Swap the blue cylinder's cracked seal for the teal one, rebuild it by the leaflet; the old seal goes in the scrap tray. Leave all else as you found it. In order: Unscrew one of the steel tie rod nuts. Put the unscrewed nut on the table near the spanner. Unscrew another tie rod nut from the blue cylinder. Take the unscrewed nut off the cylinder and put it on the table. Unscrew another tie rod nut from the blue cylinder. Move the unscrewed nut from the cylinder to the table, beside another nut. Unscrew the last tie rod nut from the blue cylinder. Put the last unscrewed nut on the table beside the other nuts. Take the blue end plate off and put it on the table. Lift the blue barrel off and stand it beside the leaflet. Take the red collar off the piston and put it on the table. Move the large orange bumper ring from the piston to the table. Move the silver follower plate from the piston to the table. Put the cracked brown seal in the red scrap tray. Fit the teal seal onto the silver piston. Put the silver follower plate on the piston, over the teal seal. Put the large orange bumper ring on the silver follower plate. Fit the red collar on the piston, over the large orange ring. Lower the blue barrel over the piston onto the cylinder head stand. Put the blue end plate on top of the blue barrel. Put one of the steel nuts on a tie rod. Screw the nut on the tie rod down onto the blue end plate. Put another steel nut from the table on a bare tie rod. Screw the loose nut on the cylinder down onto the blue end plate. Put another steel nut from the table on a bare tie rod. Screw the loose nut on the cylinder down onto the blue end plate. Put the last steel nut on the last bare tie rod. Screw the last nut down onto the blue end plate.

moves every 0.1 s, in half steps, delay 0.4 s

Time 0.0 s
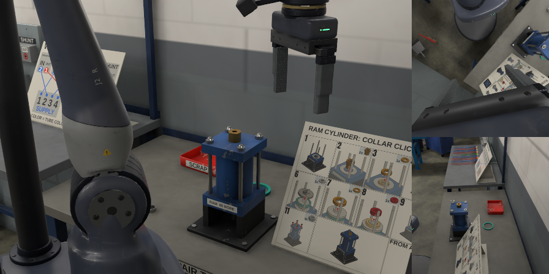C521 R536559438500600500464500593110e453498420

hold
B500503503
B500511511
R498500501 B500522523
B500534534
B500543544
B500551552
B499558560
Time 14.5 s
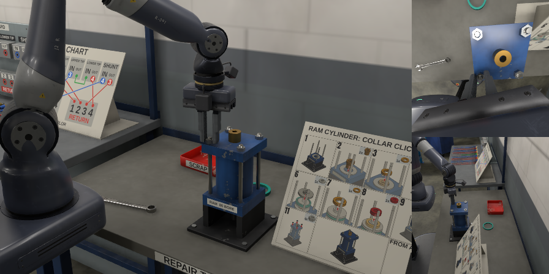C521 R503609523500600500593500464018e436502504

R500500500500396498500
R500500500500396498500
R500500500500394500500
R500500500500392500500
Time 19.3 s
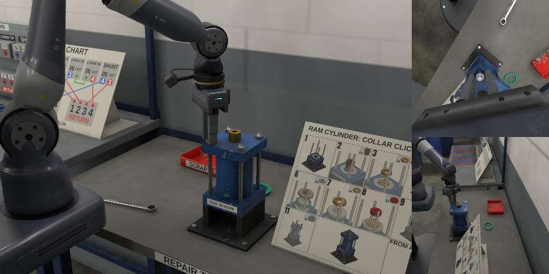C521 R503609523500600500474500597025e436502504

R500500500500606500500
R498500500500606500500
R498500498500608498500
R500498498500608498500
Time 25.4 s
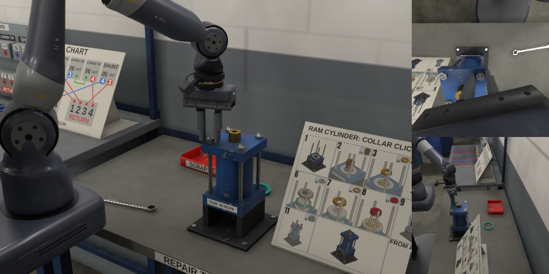C521 R503608523500600500408500539025e435502504

R500500498500606500500
R500500498500606500500
R500500500502608500500
R500500500502608500500
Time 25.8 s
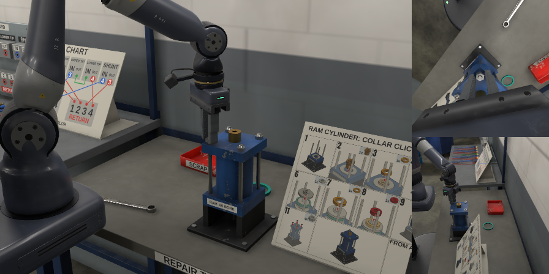C521 R503608523500600500465500594025e435502504

R498500500500606500500
R498498500500608500500
R500498500500606500500
R500500498500608500500
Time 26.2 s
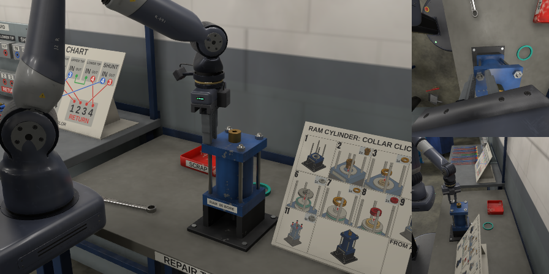C521 R503608523500600500543500590025e435502504

R500500498500606500500
R500500500500606500500
R500500500500580500500
R498500500500540500500
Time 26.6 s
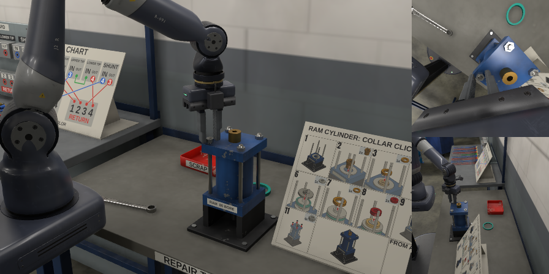C521 R503608523500600500595500531025e435502504

hold
R500498500
hold
hold
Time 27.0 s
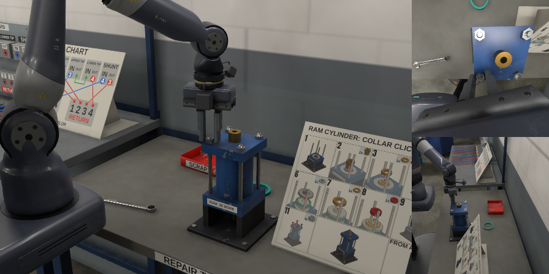C521 R503609523500600500594500466025e436502504

hold
R500500498500500500488
hold
hold
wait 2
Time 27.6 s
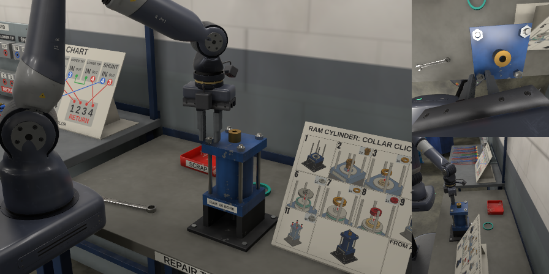C521 R503608523500600500593500464025e435502504

R500500500502500500495
R500500500502476500500
R500500500500432500500
R500500500500404500500
R500498500500394500500
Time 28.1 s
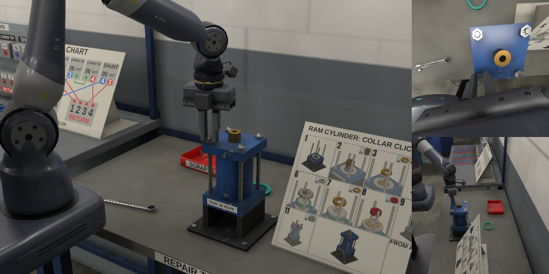C521 R503608523500600500593500464017e435502504

R500498500500394500500
R500498500500394500500
R500498500500394500500
R500498500500394500500
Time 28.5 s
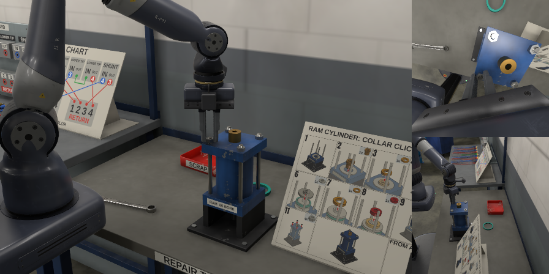C521 R503608523500600500600500507017e435502504

R500498500500392500500
R500498500502392500500
R500498500502394500500
R500500500500394500500
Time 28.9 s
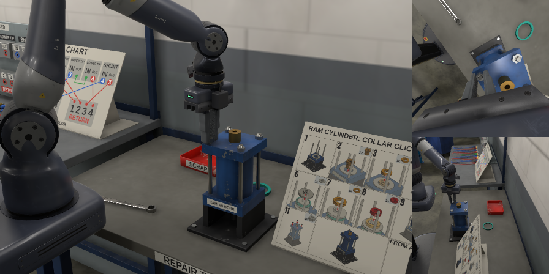C521 R503608523500600500565500576017e435502504

R500500500500394498500
R500500500500394500500
R500500500500394500500
R500500500500394500500
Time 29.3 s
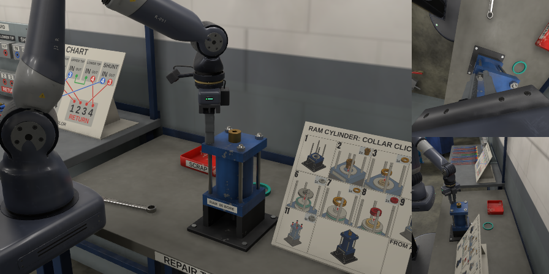C521 R503608523500600500489500599017e435502504

R500498500500392500500
R500498500500392500500
R500500500500392500500
R500500500502394500500
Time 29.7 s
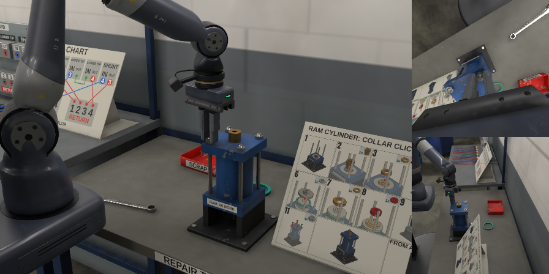C521 R503608523500600500421500562017e435502504

R500498500502392500500
R500498500500394500500
R500498500500392498500
R500498500500392498500
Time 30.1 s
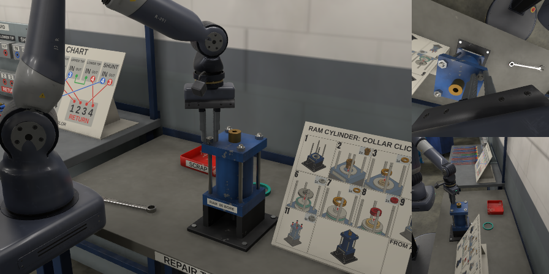C521 R503608523500600500401500486017e435502504

R500498500500392500500
R500498500500392500500
R498500502500420500510
R498500502500462500508
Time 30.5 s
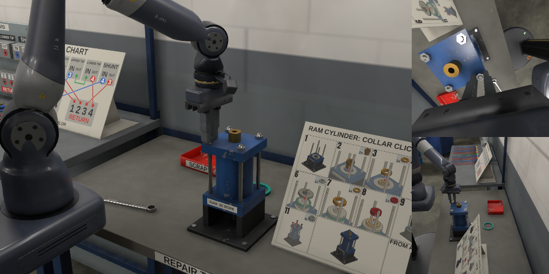C521 R503608523500600500442500419017e435502504

hold
hold
R500498498500524500500
R500498498500566500500
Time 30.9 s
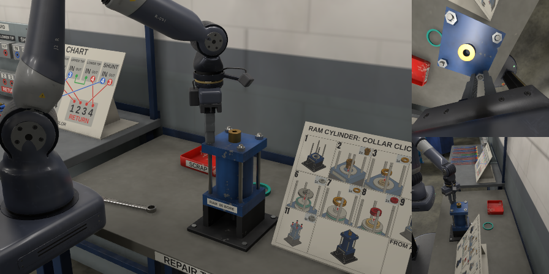C521 R503608523500600500512500401020e435502504

R500500498500596500500
R500500498500606500500
R500500500500608500500
R500500500500608500500
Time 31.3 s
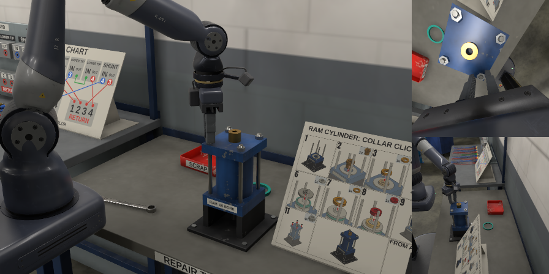C521 R502608523500600500509500400025e435502504

R500500500500606500500
R500500498500608500500
R498498500500608500500
R498498500500606500500
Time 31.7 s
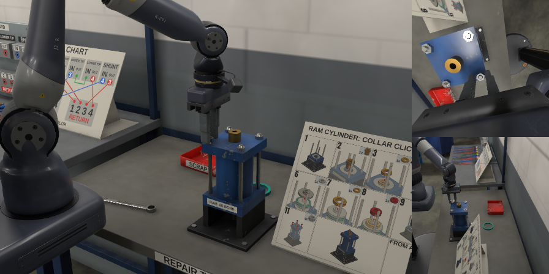C521 R503608523500600500438500422025e435502504

R500500500500606500500
R500500498500606500500
R500500498500606500500
R500500500500608500500
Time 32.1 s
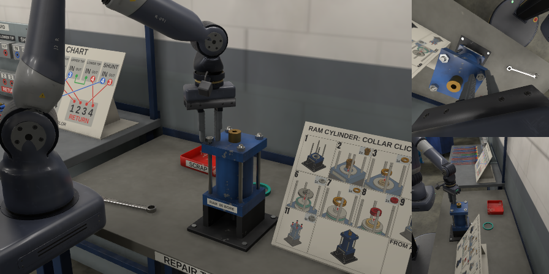C521 R503608523500600500400500490025e435502504

R500500500500608500500
R500498500500606500500
R498498500500606500500
R498500500500606500500
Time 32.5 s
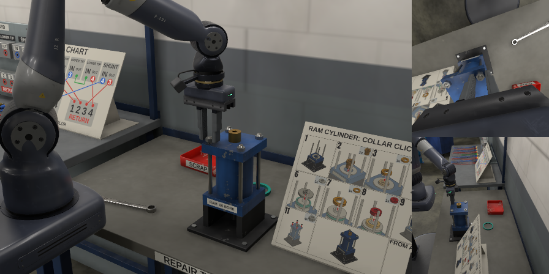C521 R503608523500600500424500565025e435502504

R500500500502608500500
R500500498502606500500
R500500498500606500500
R500500500500608500500
